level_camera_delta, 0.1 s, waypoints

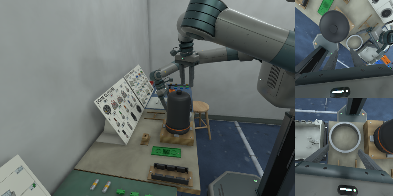R 147 538 986, 40 91 -15, -35 0 -94, 122. L 214 304 846, 10 99 7, -60 0 80, 50. Base. Camera 601, -2 41 91, 100 4 0

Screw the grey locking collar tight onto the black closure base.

R500500501 L515519521504472497500 B500500500
